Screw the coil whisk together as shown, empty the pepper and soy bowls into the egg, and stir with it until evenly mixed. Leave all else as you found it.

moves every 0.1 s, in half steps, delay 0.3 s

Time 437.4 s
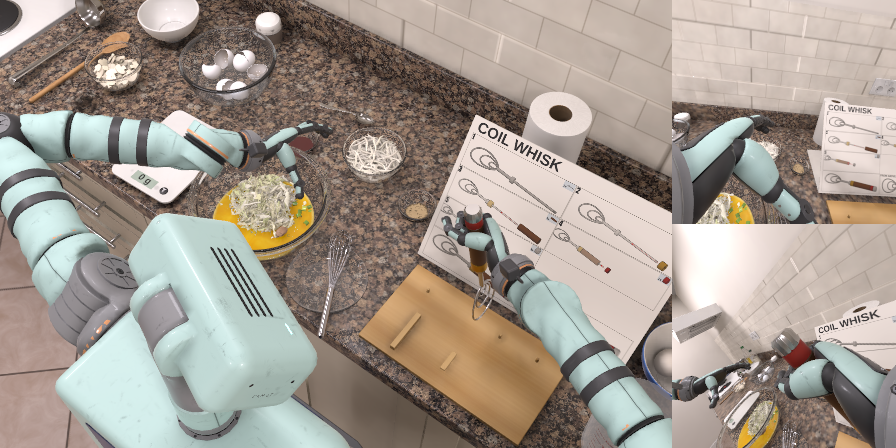C554 R536727413408517534535500594000t517550594i519532559m505531555e589716306 L489734450574562475469500405081t513531589i518390590m503390591e376697432

R526496476 B500517500
R524496475 B500517500
R523496476 B500517500
R525496477 B500517500
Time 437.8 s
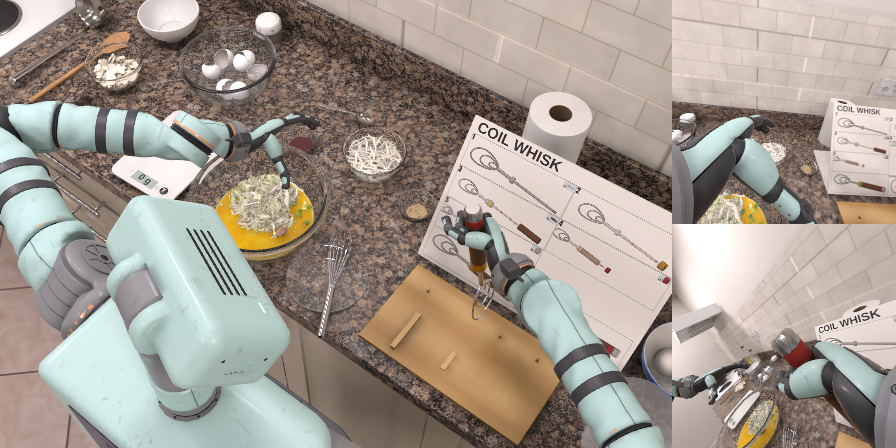C554 R536727413408517534535500594000t517550594i519532559m505531555e583718305 L483735455574562475469500405081t513531589i518390590m503390591e370697437

R526496478 B501516500
R524498479 B501516500
R525498477 B500516500
R525496477 B500516499
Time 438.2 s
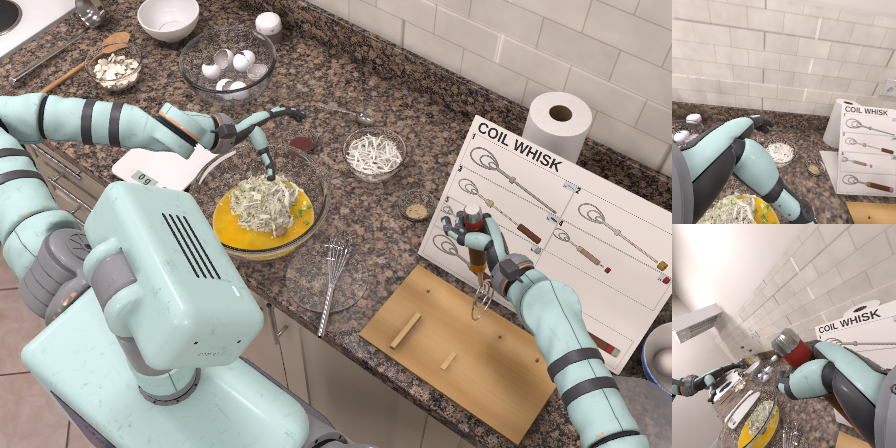C554 R536727413408517534534500594000t517550594i519532559m505531555e577719304 L477734460574562475469500405081t513531589i518390590m503390591e364697442

R522496478 B500516499
R519496479 B500515500
R521496480 B500515500
R523498481 B501515500
